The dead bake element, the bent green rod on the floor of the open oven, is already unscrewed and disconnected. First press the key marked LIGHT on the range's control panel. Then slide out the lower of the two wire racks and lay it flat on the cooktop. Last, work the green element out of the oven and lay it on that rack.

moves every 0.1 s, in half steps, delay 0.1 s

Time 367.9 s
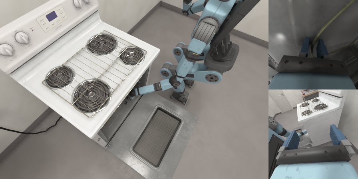C561 R590631559428513431431504572094e650716625 L493832418465591524426458552026e598744415

hold
hold
hold
L503498497
L513498491
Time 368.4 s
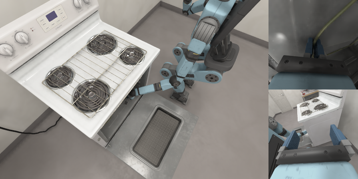C561 R590631559428513431431504572094e650716625 L493832418465591524425458551010e598744415

L529496481
L544492471
L560490460e563500475
L575488452e576498472
L584488447e582494464
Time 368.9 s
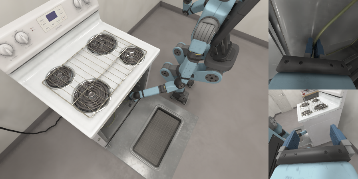C561 R590631559428513431431504572094e650716625 L505830410465591524425458551009e608744410

L586490443e581488463
L587494442e578484468
L587496442e576482472
L587498442e573480475
L587498442e569478476
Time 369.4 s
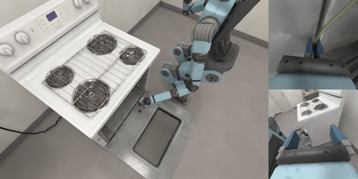C561 R590631559428513431431504572094e650716625 L529828395465591525426458552009e631741401

L581502447e560478481
L569510455e544484487
L552516466
L535514476
L518508487
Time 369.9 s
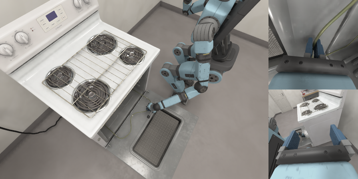C561 R590631559428513431431504572094e650716625 L548830382465590524427457553009e645736396

L507504496502496496500
L503502500
hold
hold
L500500500502500499519
hold
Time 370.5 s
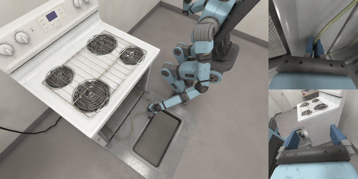C561 R590631559428513431431504572094e650716625 L549831381465591523426458553009e646735396

L500500500
hold
L502496499
L505486496
L509474492500500500504
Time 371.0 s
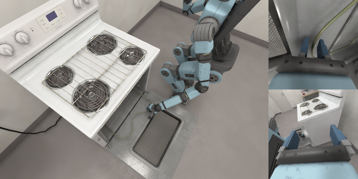C561 R590631559428513431431504572094e650716625 L550830381465591524426458552028e646735396

L512464487
L503462482494498502500
L483472477487496503500e507498502
L460484474478494505500
L439496471471492509500
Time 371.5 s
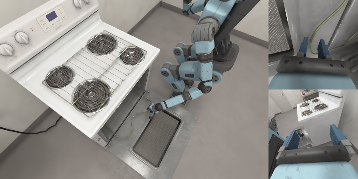C561 R590631559428513431431504572094e650716625 L549821376463592517426460554032e651732394

R500500500 L421502465465490511503e450530527
L406502457458488512500e434540543
L400500453454486513504e423542555
L402500455454486513500e415540564
L414500463458490512500e415534564
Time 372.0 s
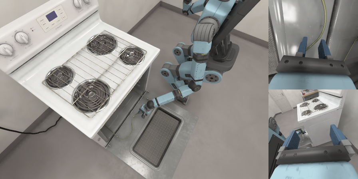C561 R590631559428513431431504572094e650716625 L525822365453586478423473558036e636741402

L430498470465492508500
L448498476474492506500
L466498484482494507500
L481500493490498503500
L493502498
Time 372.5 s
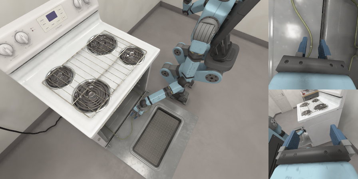C561 R590631559428513431431504572094e650716625 L510821358450574455421482559036e617746414

hold
hold
hold
L498510501500498500500
L498520501500498500496
L497528500500498500500
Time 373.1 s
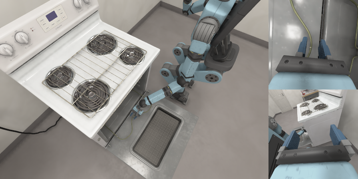C561 R590631559428513431431504572094e650716625 L509822358450573454421483559036e615747416

L494532500500498500494
L494530500500498500500
L497524500500498500500e476502515
L500512500500498500500e486502514
Le497500505
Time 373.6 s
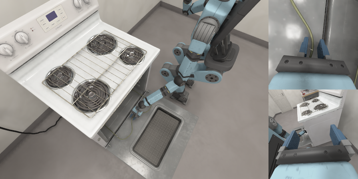C561 R590631559428513431431504572094e650716625 L508830358451573453420483557030e609747418

L500500500
L498500501500500500470
hold
hold
hold
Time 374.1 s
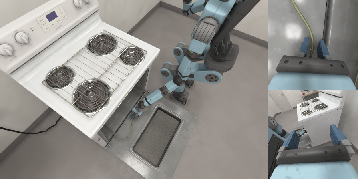C561 R590631559428513431431504572094e650716625 L508830358451573453419483557020e608747419

hold
hold
hold
hold
L505490496
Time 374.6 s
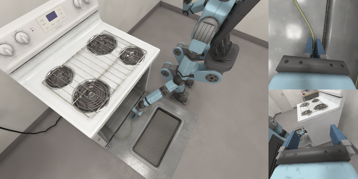C561 R590631559428513431431504572094e650716625 L508830358452573452419484556010e608747419

L512478492504502505500
L520458486505500509500
L533446477505500509500
L553452460505500509500
L571466450505498506500e577484458
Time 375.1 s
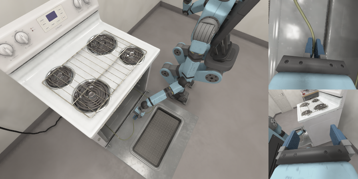C561 R590631559428513431431504572094e650716625 L514821354449573454420480556010e618746415

L581474444e575482462
L584478442501498504500
L586480440501496504500
L586480440503496503500
L584480442503498503500e567462456
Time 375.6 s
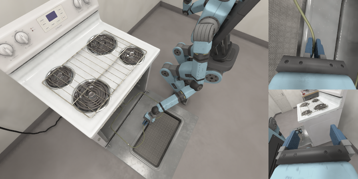C561 R590631559428513431431504572094e650716625 L537815338449572454419477554010e639740403

L584480442503498503500e564460458
L584474442503496503500e563454454
L580464440e561446451
L571452442502498506500
L564438446
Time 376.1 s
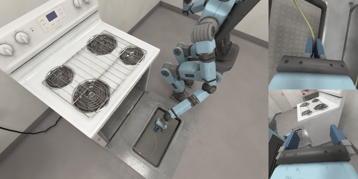C561 R590631559428513431431504572094e650716625 L560807321449572453418476552010e657728391

L552426450504498505500
L538414455e548426451
L523404462502500506500e542428457
L514400467504500507500e536426456
L508398469e530426459
